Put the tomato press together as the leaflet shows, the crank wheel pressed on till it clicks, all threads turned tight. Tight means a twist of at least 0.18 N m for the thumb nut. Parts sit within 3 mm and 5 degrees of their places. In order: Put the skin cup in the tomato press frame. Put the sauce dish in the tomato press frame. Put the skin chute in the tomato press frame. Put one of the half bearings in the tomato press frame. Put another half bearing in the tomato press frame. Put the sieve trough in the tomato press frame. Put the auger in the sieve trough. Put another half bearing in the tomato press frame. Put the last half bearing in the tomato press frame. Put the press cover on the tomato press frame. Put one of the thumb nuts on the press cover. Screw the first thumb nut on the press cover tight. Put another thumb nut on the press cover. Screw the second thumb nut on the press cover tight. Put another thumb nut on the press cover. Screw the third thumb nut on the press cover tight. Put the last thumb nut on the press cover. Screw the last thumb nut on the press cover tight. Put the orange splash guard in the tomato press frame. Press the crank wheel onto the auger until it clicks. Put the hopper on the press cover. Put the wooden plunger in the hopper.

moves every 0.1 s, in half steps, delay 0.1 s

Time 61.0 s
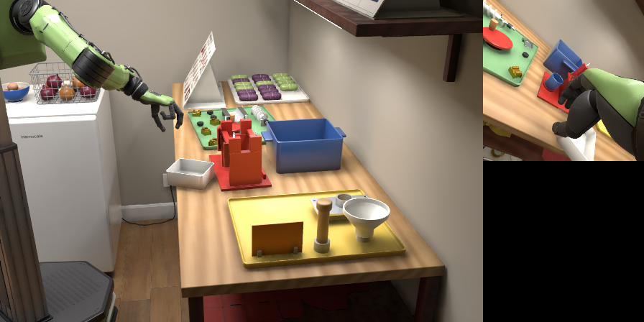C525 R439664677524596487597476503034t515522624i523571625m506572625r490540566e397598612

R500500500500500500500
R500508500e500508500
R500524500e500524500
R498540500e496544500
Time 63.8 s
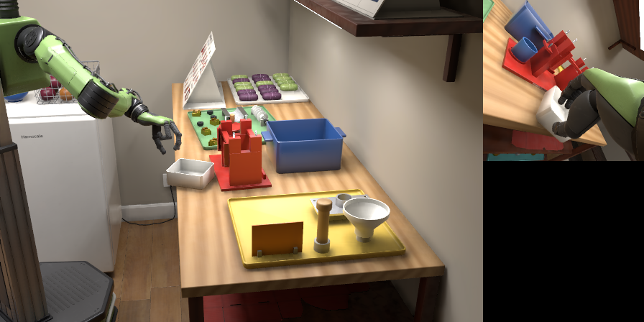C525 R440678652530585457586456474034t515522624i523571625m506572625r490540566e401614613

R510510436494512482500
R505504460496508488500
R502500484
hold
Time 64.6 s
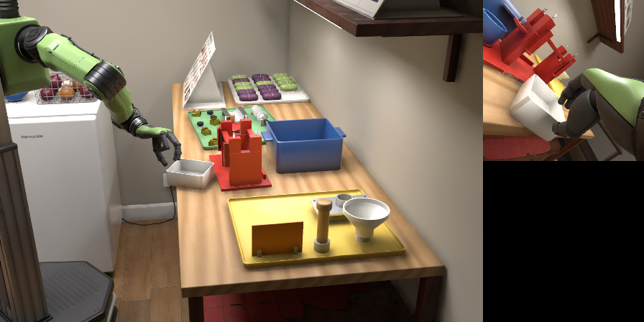C525 R442680642535580452579447470034t515522624i523571625m506572625r490540566e404608615

R502512520506494506500
R502522516510494508500
R502528506510494508500
R500526500508496506500
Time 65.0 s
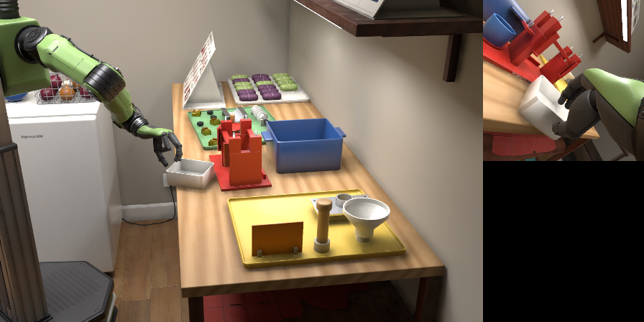C525 R442684646533585458583453471034t515522624i523571625m506572625r490540566e403609614

R500522500504498506500
R500512500
hold
hold
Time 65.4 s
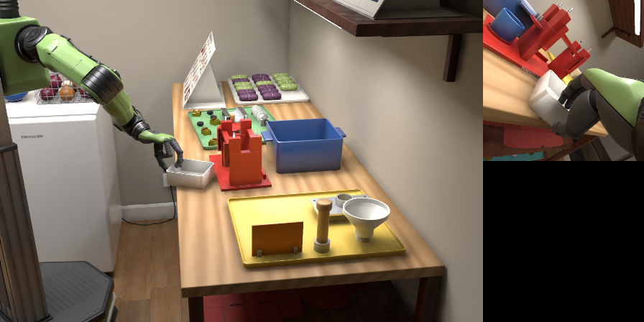C525 R442687645531586460585456471034t515522624i523571625m506572625r490540566e402610614

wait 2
Rt500504500i500497500m500496500
Rt500505500m500495500
Rt500505500i500497500m500495500
Rt500504500i500497500m500495500
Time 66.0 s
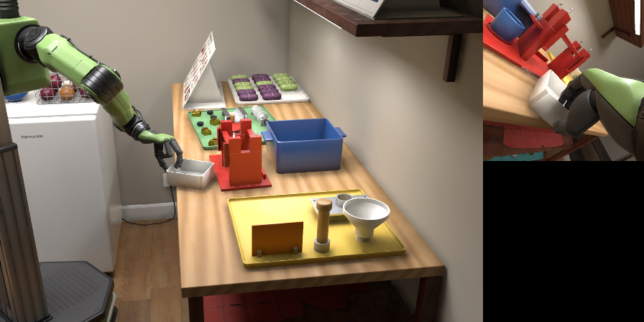C525 R442687645531586460585456471026t515527624i523568625m506567625r490540566e402610614

Rt500504500i500497500m500495500
Rt500504500i500497500m500495500
Rt500504500i500497501m500495500
Rt500504500i500497501m500495500
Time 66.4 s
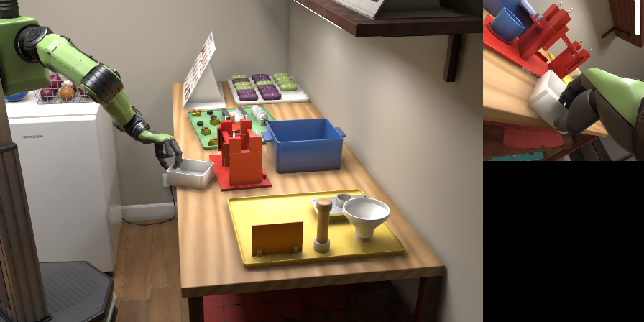C525 R442687645531586460585456471017t515531624i523565625m506561625r490540566e402610614

Rt500504500i500496500m500495500
Rt500504500i500494500m500494500
Rt500504500i500494500m500494500
Rt500504500i500495500m500494500
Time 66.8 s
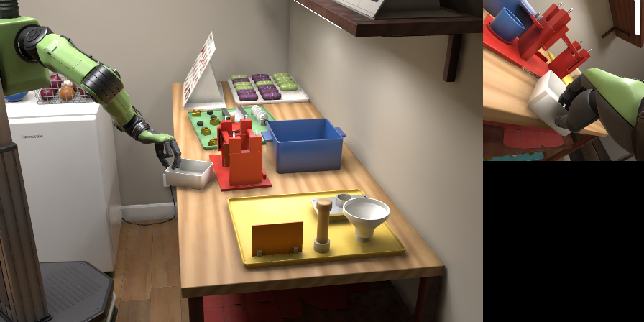C525 R442687645531586460585456471007t515536624i524559626m506555626r490540566e402610614

Rt500504500i500494500m500498500
Rt500499500i500494500
Ri500494500m500500499
Rt500506498i500498498m499494497
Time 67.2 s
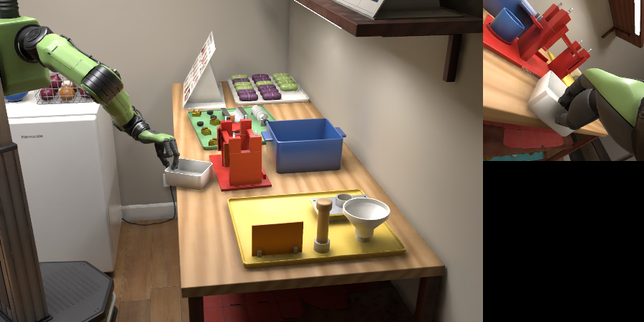C525 R442687645531586460585456471003t515536625i524553626m507554626r490540566e402610614

Rt501512497i499497498m499493497r500500498
Rt502516495i499497497m499492497r500500497
R500498500m500492496
R498488502498500496500i499495498m500491496r500500497
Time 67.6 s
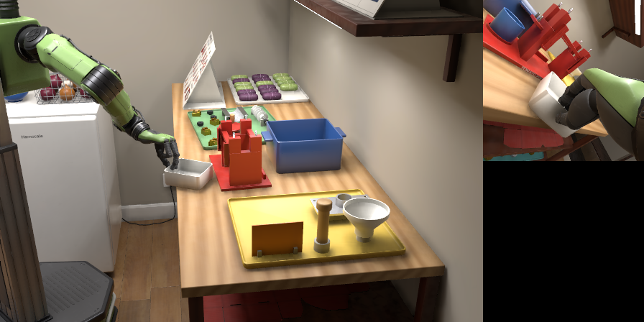C525 R442687645531586460585456471000t515539624i524553625m506553626r490540563e402610614

R500476502496502494500t501512496r500500497
R502468502492502490500
R508466504492500490500r500500497
R520472512496498492500
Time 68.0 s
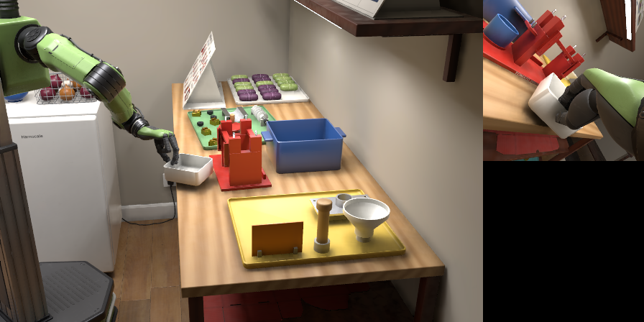C525 R443681646535583457582450472000t516539624i524553625m507553626r490540560e405608616

R529482521500496496500r500501497
R522490515
R508496506
Rr500501499
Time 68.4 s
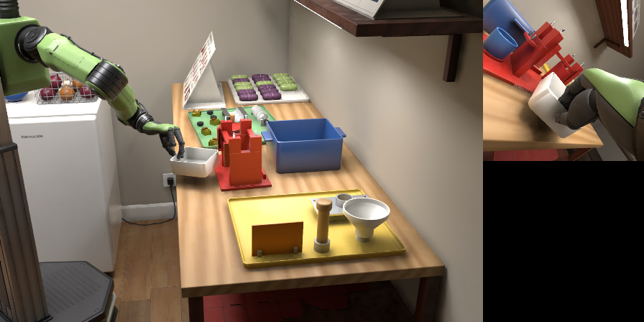C525 R447679649537582457582449473000t516539624i524553625m507553626r490541557e405608616

hold
hold
Rm498491495r500501499 B500500492
B500500478
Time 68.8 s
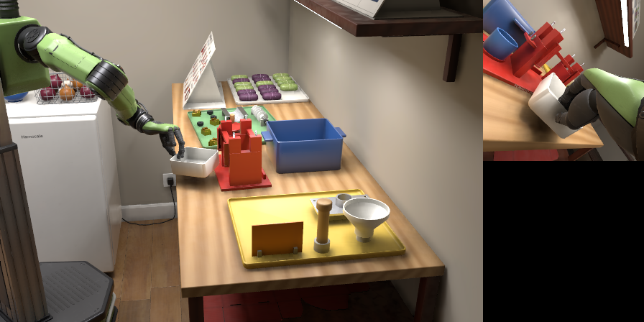C525 R447679647537582457582449472000t516539624i524553625m506553626r490542556e405608616

B500500460
R498500496 B500500446
B500500435
B500500429
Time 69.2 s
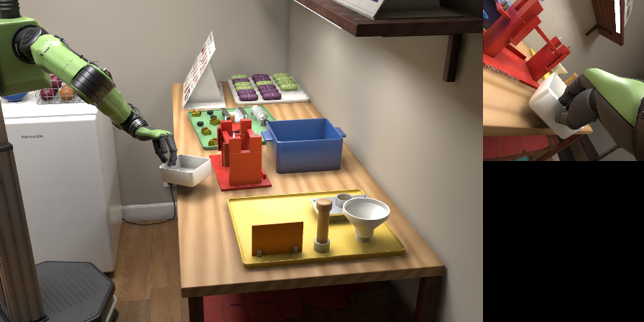C525 R439679627531582452577449462000t515538624i524553625m505553626r490543556e393608602

B500500427
B500500429
B500500434
B500500444
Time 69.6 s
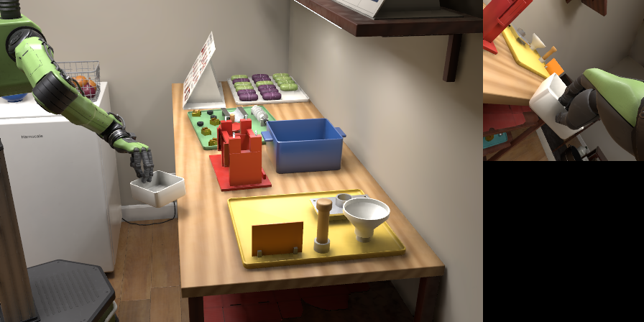C525 R423679600520582447567449446000t515538624i524553625m505552626r490543556e372608585

B500500457
B500500472
R501498502
R503498503
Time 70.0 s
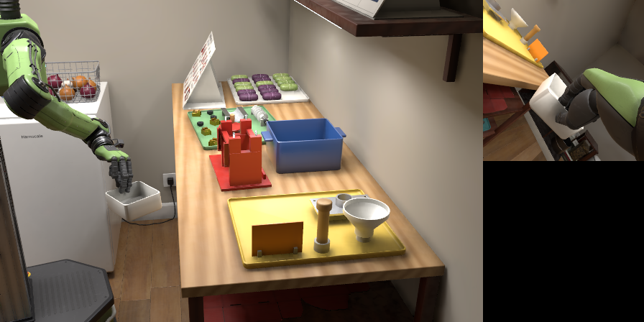C525 R414679589515582445562449441000t515538624i524553625m505552626r490543556e362608579

hold
hold
R498498501
Rt500513495i499496498m500491495
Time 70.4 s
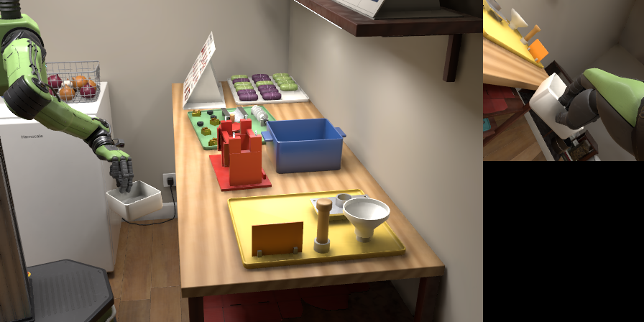C525 R415679590515582446562449441000t515538624i524553625m505552626r490543556e363608579

hold
hold
R523488518502490499500
R548474538502480499500
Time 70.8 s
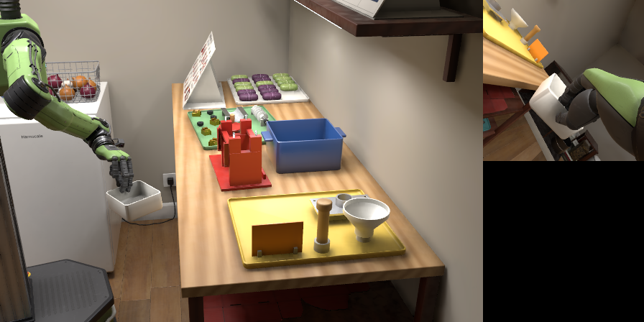C525 R418677592518583447565449443000t515539624i524554625m506552626r490543556e363607579

R563462553504472498500
R569456561504468498500
R565458563503466501500
R557468560502464504500
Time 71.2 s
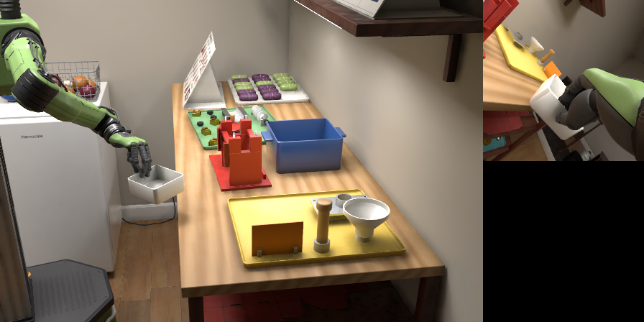C525 R431670603528584453575451456000t515539624i524554625m506552626r490543556e368603581

R541492552502466510500
R528516547505468515500
R520532544506468519500
R518536545506466517500
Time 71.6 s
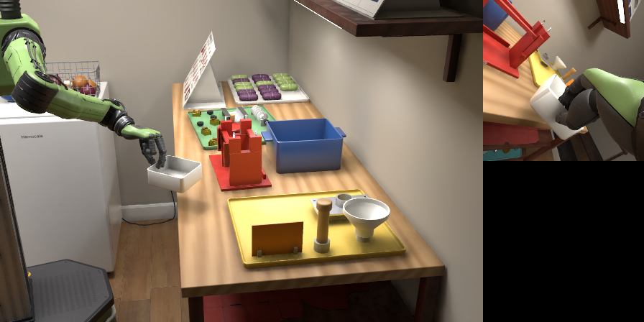C525 R438673615528589464590462477000t515539624i524554625m506552626r490543556e365609580

R518534549506466513500
R520528555506464508500
R523522562505462502500
R523514562504462498500
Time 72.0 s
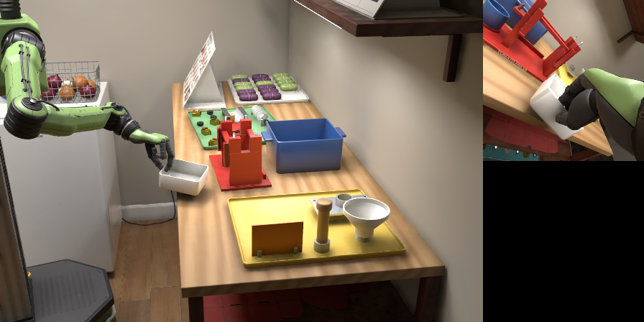C525 R441678625531591473594467497000t515539624i524554625m506552626r490543556e357626582

R526508563502466495500t499512496
R524502559501470493500
R517500538501480493500
R507496515
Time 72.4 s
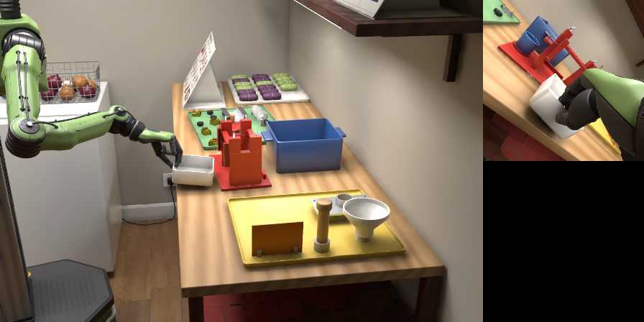C525 R446680637539590481592464517000t515539624i524554625m506552626r490543556e354639587

hold
R500498500
R500500500
hold
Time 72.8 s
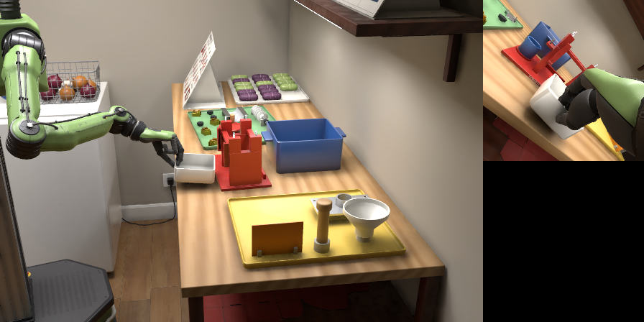C525 R446680637539590482592464517000t515539624i524554625m506552626r490543556e354639587

R503500501500500500500e494500507
R503498501e493500510
R503496501500500500500e495500509
Re495500504
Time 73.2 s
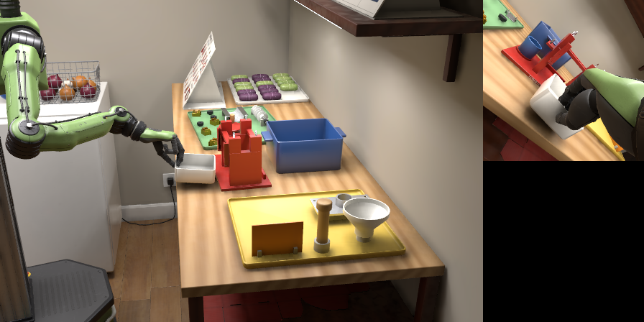C525 R446680637539590482592464517000t515539624i524554625m506552626r490543556e353639588

hold
hold
R503500501499492498500
R505500502497486497500
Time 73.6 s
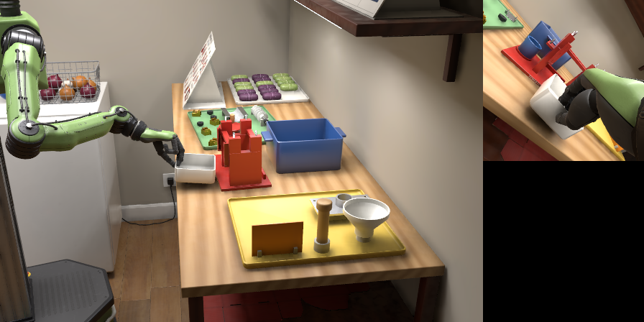C525 R447680637539590482591464519000t515539624i524554625m506552626r490543556e353638588

R505502502494482496500
R508502503494484496500
R514502502496488495500
R520502504499492494500
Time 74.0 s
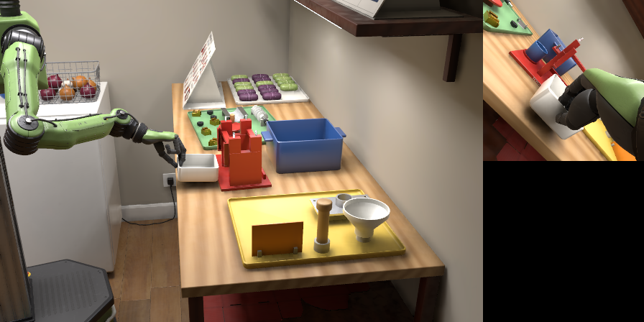C525 R449680637544588484587462531000t515539624i524554625m506552626r490543556e353636586

R515502504
R508500503
hold
hold
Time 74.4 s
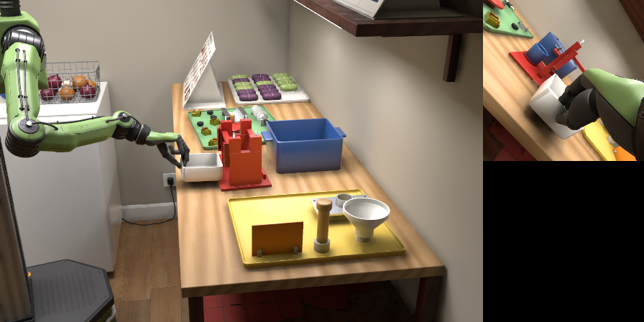C525 R451681638545588485586461532000t515539624i524554625m506552626r490543556e353638588

hold
hold
R501498502
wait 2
R511500504498500496500
R520504506
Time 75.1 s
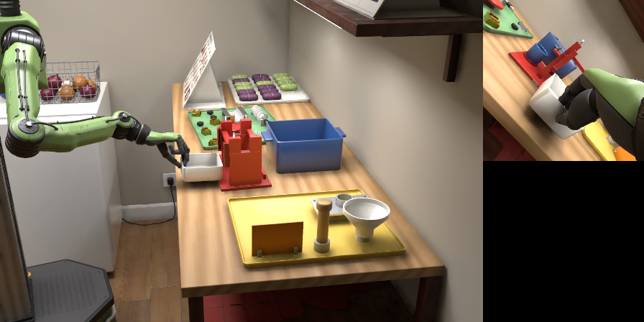C525 R451681638546588484586461532000t515539624i524554625m506552626r490543556e353639589

R527506507499500494500
R532504508501500493500
R536504508501500493500
R537504510501500493500
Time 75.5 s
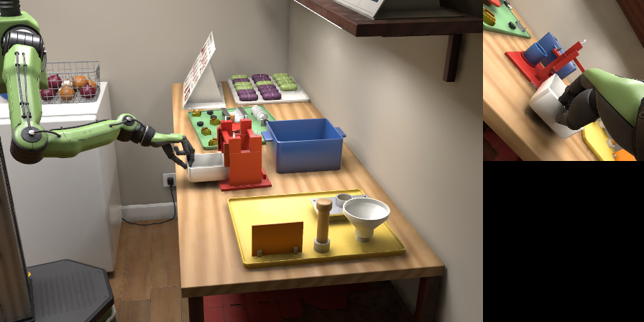C525 R458682639550585484584457532000t515539624i524554625m506552626r490543556e353648595

R539502509499500494500
R539500509499502494500
R539500509499502494500
R539500509499500494500
